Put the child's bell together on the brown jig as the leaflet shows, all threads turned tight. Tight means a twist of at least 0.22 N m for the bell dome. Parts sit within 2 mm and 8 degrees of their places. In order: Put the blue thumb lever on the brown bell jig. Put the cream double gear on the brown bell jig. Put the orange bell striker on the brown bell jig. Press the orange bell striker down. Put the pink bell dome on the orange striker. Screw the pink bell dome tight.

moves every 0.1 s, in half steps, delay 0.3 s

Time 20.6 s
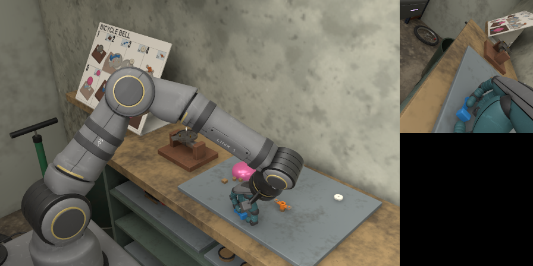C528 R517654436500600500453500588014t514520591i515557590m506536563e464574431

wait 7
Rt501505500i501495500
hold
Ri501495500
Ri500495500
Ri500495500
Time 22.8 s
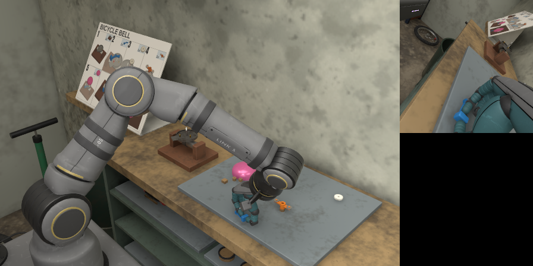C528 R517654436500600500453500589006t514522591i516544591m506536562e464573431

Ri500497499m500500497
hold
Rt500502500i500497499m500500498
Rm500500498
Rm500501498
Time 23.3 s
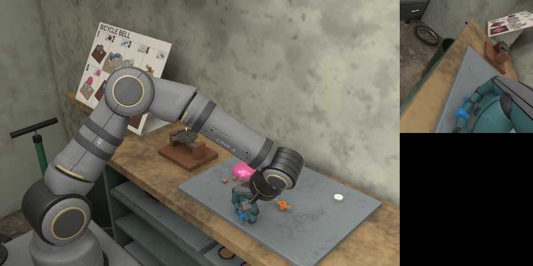C528 R517654436500600500453500589001t515526590i516543591m506536558e464573431

Rt500502499
hold
R500498500
R500488500
R500474500500502500500
R500456502500508500500
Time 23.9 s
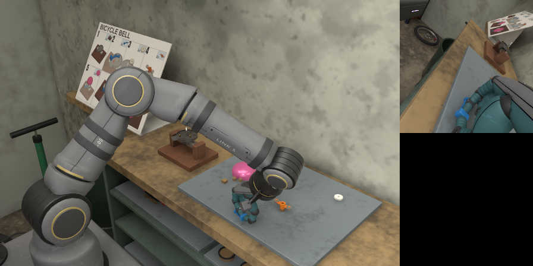C528 R517654436500600500453500589001t515526590i516543591m506537556e464573431

R498442506500516500500
R489438518500528500500
R479444535500540500500
R468456553502546500500
R462468563502548502500
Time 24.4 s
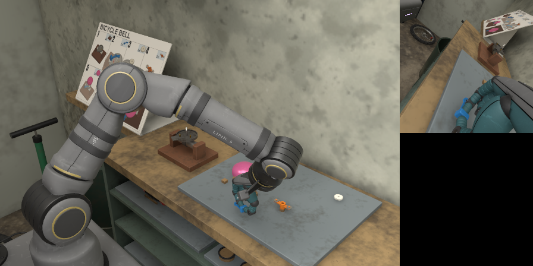C528 R516644437500600500463501593001t515526590i516543591m506537556e459569428

R458476567502548502500
R458478567500548502500
R458480569500548500500
R458480569500548500500
R458482569500548500500
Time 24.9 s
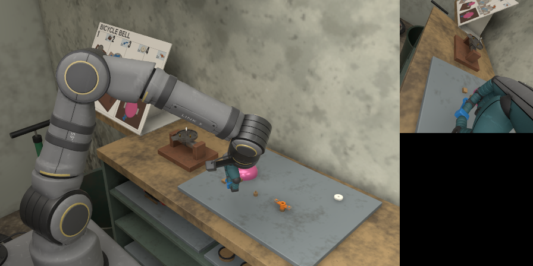C528 R509639448500600500493500600001t515526590i516543591m506537556e443560421

R458480569500548500500
R458480569500548500500
R458480569502548500500
R460480569502550500500
R460480569502550500500
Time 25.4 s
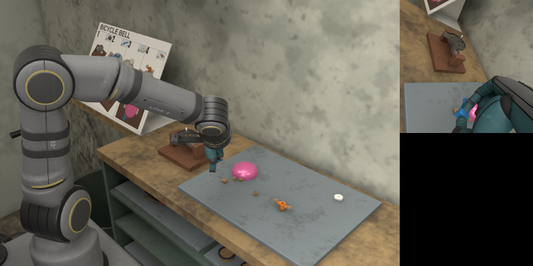C528 R500634464500600499530501595001t515526590i516543591m506537556e432557406

R460478571502550500500
R458480571502548500500t499501499i501496498
R458482571502548500500
R458484569502550500500
R458488569500550500500
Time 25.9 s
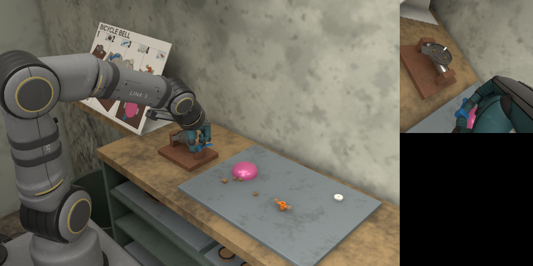C528 R492631477500600500558500582001t515526590i516543591m506537556e427557402

R458490571500550500500
R458492571502550500500
R460494571502550500500
R460496571502550500500
R460500569502548500500
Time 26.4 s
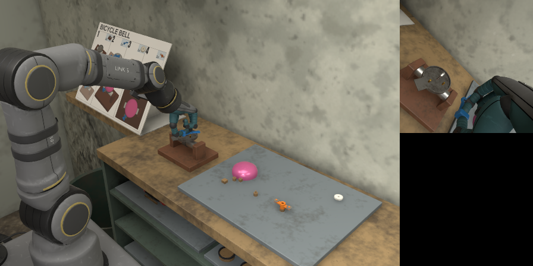C528 R482628493500600500584500554001t514526590i516543592m506537556e426556409

R466512557502536500500
R475522543
R487522524
hold
R498506502500500500500
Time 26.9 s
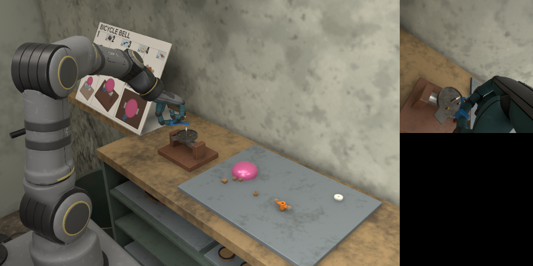C528 R475630505500600500595500531001t514526590i516543592m506537556e432558421

hold
hold
hold
R502498500
hold
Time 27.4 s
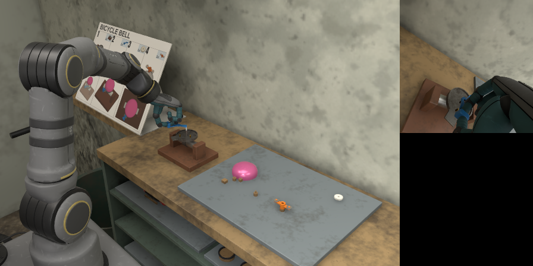C528 R474631506500600500595500531001t514526590i516543592m506537556e432558423

R502500496500506498500
R502504492502514494500
R502508490502518492500
R502512492502518492500
R502514496502512496500
R502516498
R502516498
R502516498
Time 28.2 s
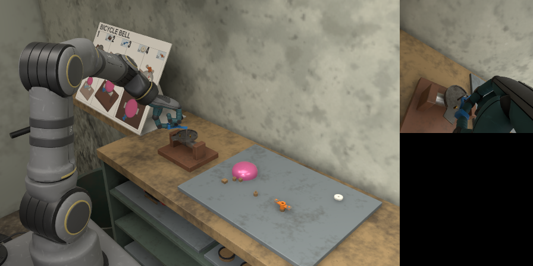C528 R474632504504600501598496522001t514526590i516543592m506537556e432559424

R502514498
R502514500
R502514500
R502514500
R502514500
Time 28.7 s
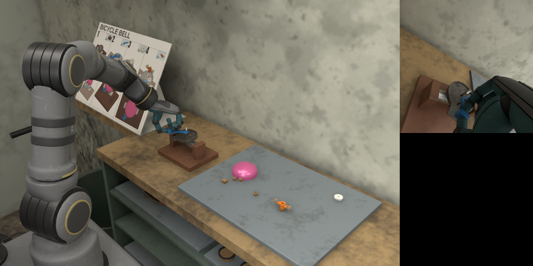C528 R474636504504600501598496520001t514526590i516543592m506537556e433559425

R502514498
hold
R500506498
hold
Rt501501500i500496497
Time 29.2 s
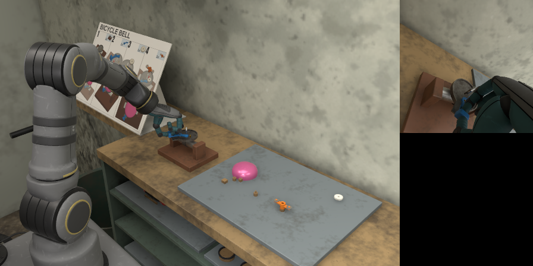C528 R474639504504600502598495520001t514526590i516543592m506537556e433559426

hold
hold
R502498500t500501500i500498499
Rt499500500i500499500
Rt500499499i500501500
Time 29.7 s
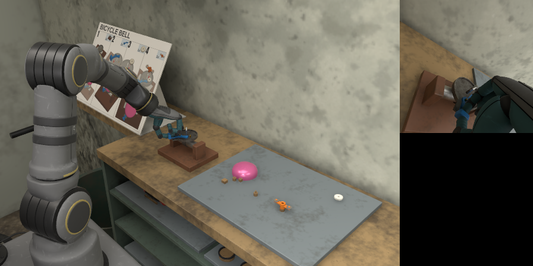C528 R474639504504600501598495520002t514526591i516543592m506537556e433559426

Rt500498499i500502500
Rt500497500i500503500
Rt500497500i500503500
Rt500496500i499509500m500500502
Rt500499500m500499504
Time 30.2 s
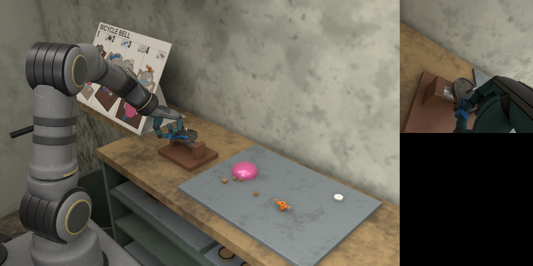C528 R474639504504600501598495520005t514524590i516545592m506537556e433559426

Rt501502500m500500505
Rm500500504
Rm500500503
hold
Rt500501500
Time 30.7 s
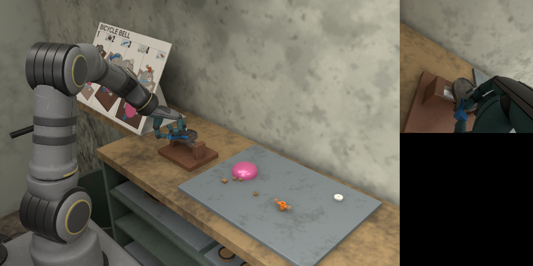C528 R474639504504600502598495520010t514523590i515554592m506537560e433559426

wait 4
R502498498
hold
hold
hold
R502478500t499498500i499503500
R506458498t499495501i499505500
R528444485500496500500t499495500
R553448470500492500500
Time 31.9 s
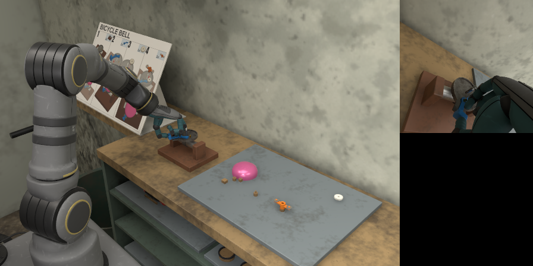C528 R474638504504600502598495520010t514524590i514555592m506537562e433559426

R585466453500486502500
R604484443500484502500
R618498434500482502500
R622506432500482500500
R622510432500480500500
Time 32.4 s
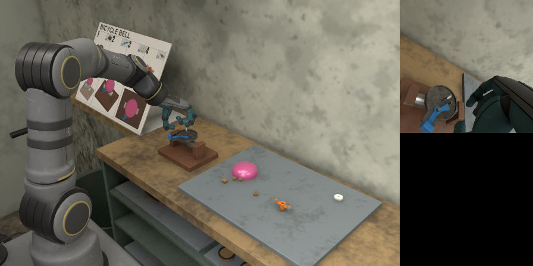C528 R485630498503600502596496526016t514519590i514559592m506537562e432558419

R622512432498480500500
R622512432498480500500
R624512432500482500500
R622512432500482500500
R622512432500482500500
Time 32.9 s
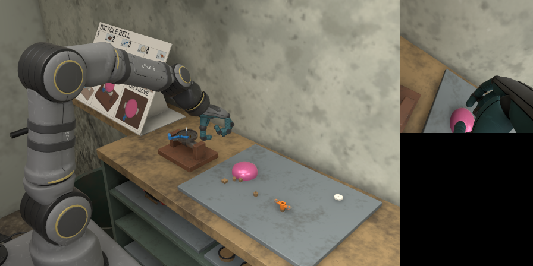C528 R510632485502600501592498539016t514519590i514559592m506537562e436558418

R622512432498480500500
R622512432500480500500
R622514432500480500500
R622514432500480500500
R620514432500480500500
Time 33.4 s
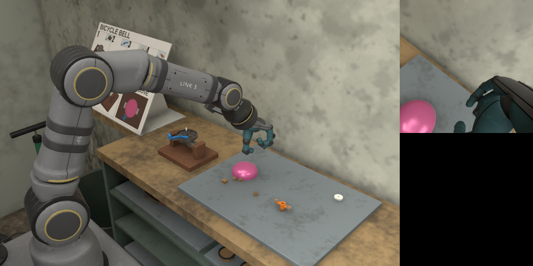C528 R535634471501600501586499551016t514519590i514559592m506537562e449562419

R620514432500482500500
R620512432500482500500
R618514434500482500500
R608526439500484500500
R592538449500488500500
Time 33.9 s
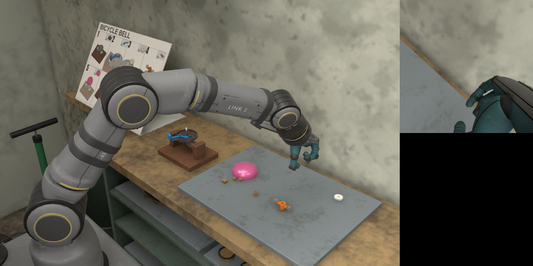C528 R562637456500600501578500563016t514519590i514559592m506537562e469572414

R561548466
R531548481
R510534494
R502518500
hold
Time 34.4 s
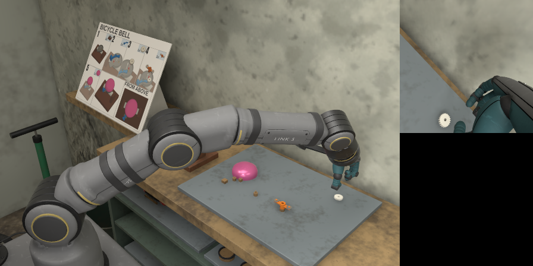C528 R577646448499600500573500568016t514519590i514559592m506537562e484590412

hold
hold
hold
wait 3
R498498500
hold
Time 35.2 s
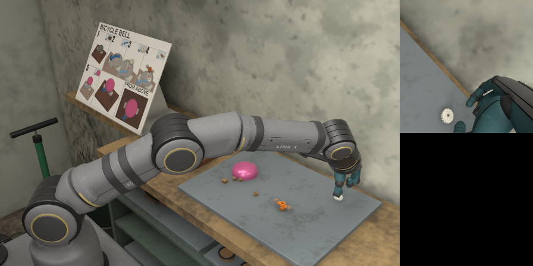C528 R577647448500600500573500568016t514519590i514559592m506537562e484591412

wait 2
R498504502
R496508504
R496512506
R496512506
R496512504
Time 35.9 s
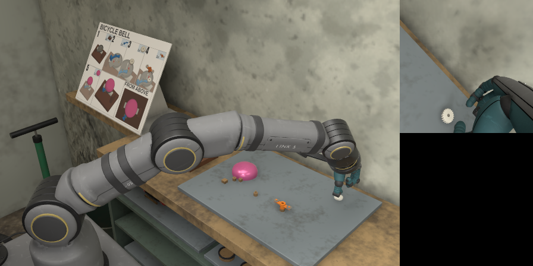C528 R577647448500600500573500568016t514519590i514559592m506537562e484590412

R496512504
R496512504
R496512504
R498512504
R498512502
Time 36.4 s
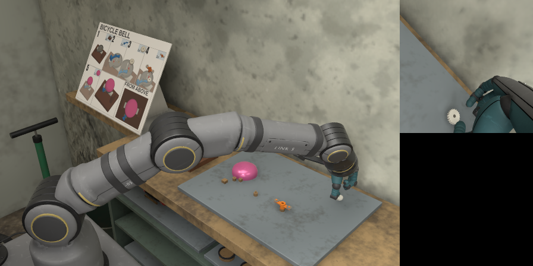C528 R576650449500600500573500568016t514519590i514559592m506537562e483590412

R498512502
R498514502
R498512500
R500512500
R500508500
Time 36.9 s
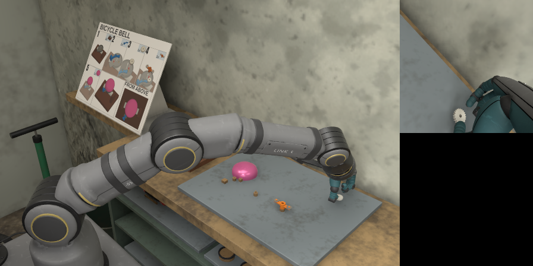C528 R575653450500600501573500568016t514519590i514559592m506537562e484590412

hold
hold
Rt500502500i500497500
Rt501505500i501495500
R500502500i501495500
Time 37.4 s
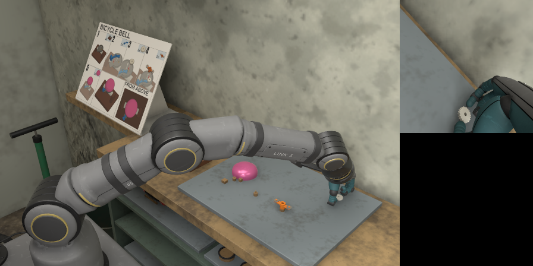C528 R575654450500600501573500568015t514520590i514558592m506537562e484591412

Ri501495500
Rt500502500i500495500
Rt500502500i500495500
Rt500498500i500499500
Rt500501499i500498499m500500499
Rt500502498m500500497
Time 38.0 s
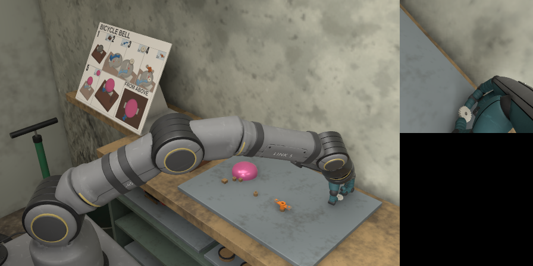C528 R575655450500600501573500568008t514524591i515552592m506537562e484591412

Rt501505499i501497499
Ri501496499m500500497
Rm500500497
hold
Rm500500497
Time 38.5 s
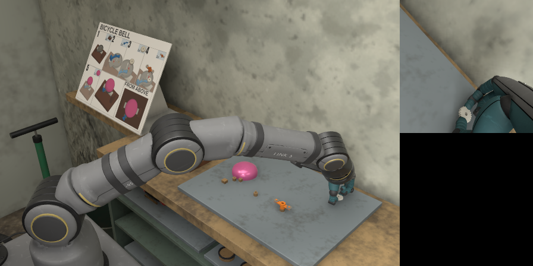C528 R575655450500600501573500568007t515525590i515551591m506537559e484591412

hold
R500494500
R500482500
R498462500
R496442502
R478434515500498498500
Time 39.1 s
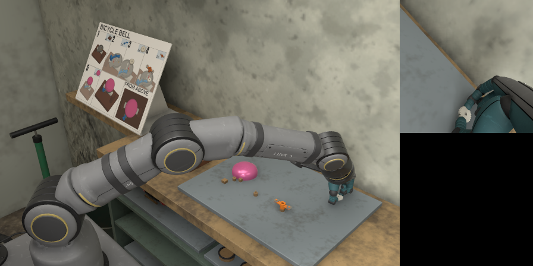C528 R575654450499600501573500568007t515525591i515551592m506537555e484591412

R449436536500496500500
R418448555500494500500
R396460567500492500500
R386470574500492500500
R384474576
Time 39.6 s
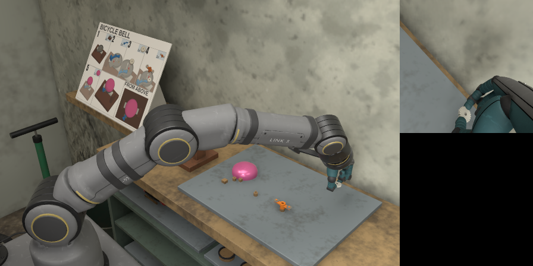C528 R569642454500600501572499569007t515525591i515551592m506537555e478582412

R382476578498494502500
R382478576498494502500
R382478576500492502500
R384478576500492502500
R384476576500492502500
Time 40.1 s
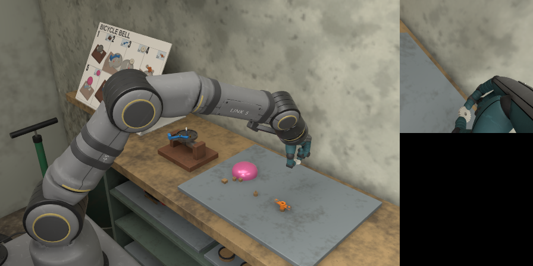C528 R545637469500600500569500572007t515525591i515551592m506537555e462567415

R384476576500492502500
R382476576
R382478576500494500500
R382482578500494500500
R384486578500492500500
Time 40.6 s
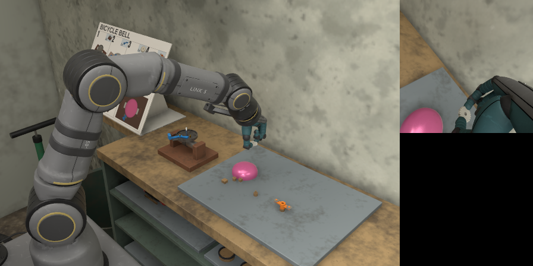C528 R521632485500600500565500576007t515525591i515551592m506537555e447561418

R386490576500492502500
R392494571
R410504559500494502500
R435518542
R463524523
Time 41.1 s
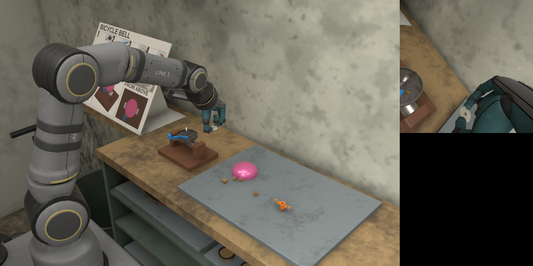C528 R497629500500600500562500579007t515525591i515551592m506537555e438558419

R482518511
hold
hold
R502500500
hold
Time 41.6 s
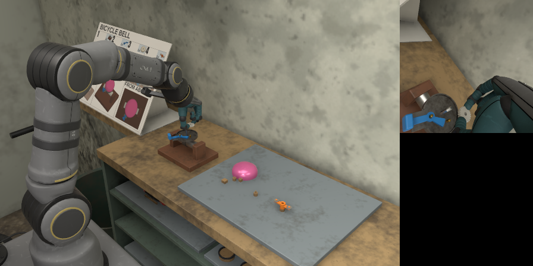C528 R488633506500600500560500580007t515525591i515551592m506537555e437559420

hold
R502504498
R502508498
R502512498
R502514498
R502514498
R502514498
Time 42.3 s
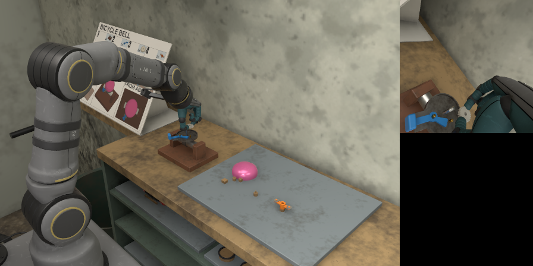C528 R488634506500600500560500580007t515525591i515551592m506537555e437559420

R502514500
R502514500
R502514500
R502514500
R500514500
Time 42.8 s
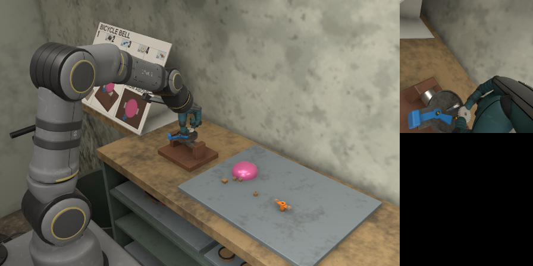C528 R488637506500600500560500580007t515525591i515551592m506537555e438559421

R500512500
R500508500
hold
R502502500
hold
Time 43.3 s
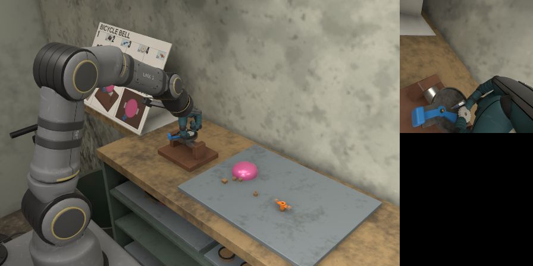C528 R488639506500600500560500580006t515525591i515551592m506537555e439559422

hold
hold
hold
R504500500
hold
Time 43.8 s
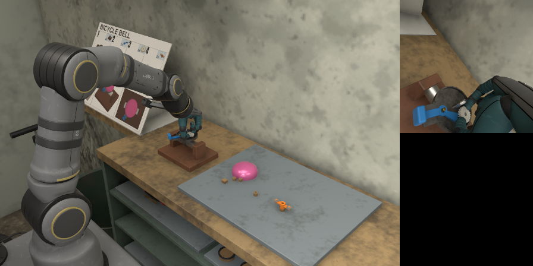C528 R488640506500600500560500580006t515525591i515551592m506537555e439559422

hold
R502500500
hold
hold
Rt500502499i500498499
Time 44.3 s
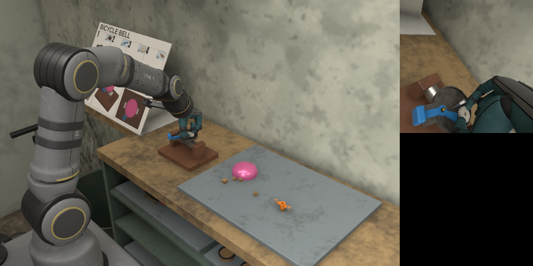C528 R488640506500600500560500580006t515525591i516550592m506537555e439559422

Rt500499500i500499500
R502498500i500501500
Rt500498500i500502500
Rt500498500i500503500
Rt500497500i500503500
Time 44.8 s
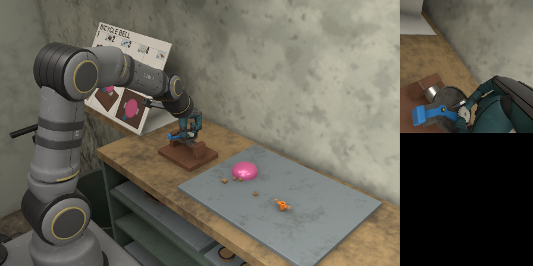C528 R488640506500600500560500580008t515523591i515551592m506537555e439559422

Rt499497500i499504500m500500501
Rt499500500i499504500m500500504
Rm500500505
Rm499500505
hold
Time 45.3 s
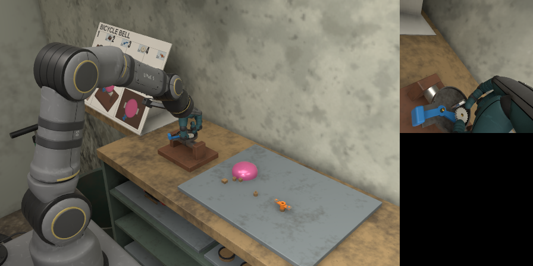C528 R488639506500600500560500580013t514521591i515556592m506537557e439559422

Rm500500502
hold
Rm500500501
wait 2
R502478500
R504458496
R519442475500502500500
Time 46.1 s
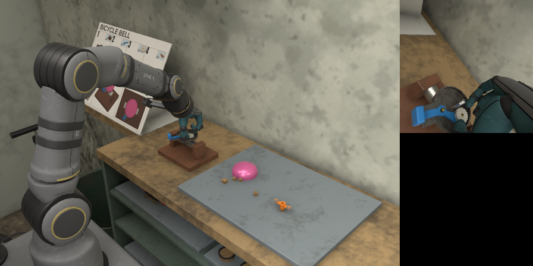C528 R488639506500600500560500580013t514522591i514557592m505537562e439559422

R538444451
R562462424500504500500
R577482406500504500500
R585498393500504500500
R589508389500504500500
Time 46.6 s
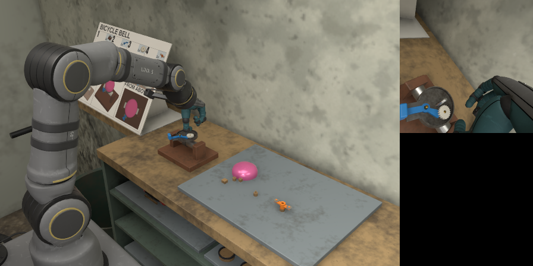C528 R495630498500600500561500579013t514522591i514557592m505537562e436558417

R590510387500504500500
R590514387498504500500
R588514387498504500500
R588514387498504500500
R589514389500504500500
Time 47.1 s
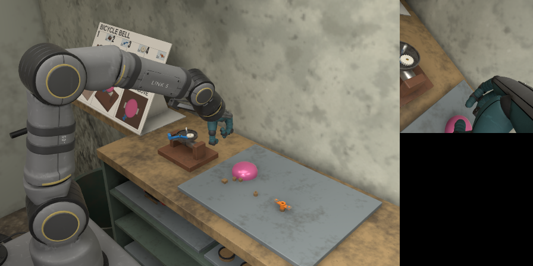C528 R513632475500600500563500577013t514522591i514557592m505537562e436557414

R589514389500506498500
R589514389
R587514389500504500500
R581524397500504500500
R569536412
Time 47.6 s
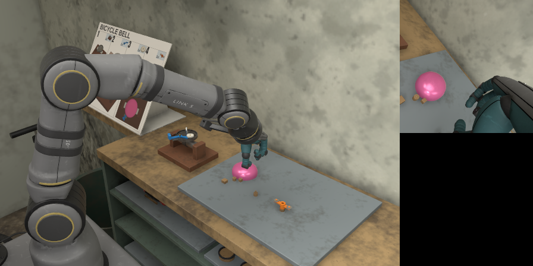C528 R531634453500600500566500575013t514522591i514557592m505537562e444559412

R546548443
R525552469
R508538490
R502522498
hold
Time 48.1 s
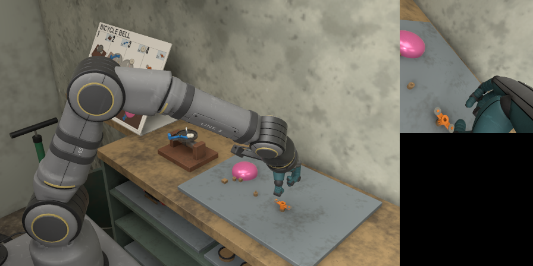C528 R542642439500600501567500574013t514522591i514557592m505537562e455563409

hold
hold
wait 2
R496508508500510500500
R494520512500518500500
R493528516500520500500
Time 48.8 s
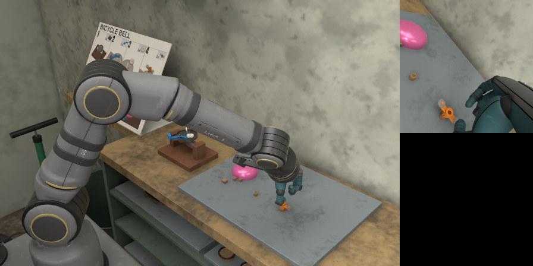C528 R542644439500600500567500574013t514522591i514557592m505537562e456564409

R494532512500516500500
R496528508
R498524504
hold
R500508500
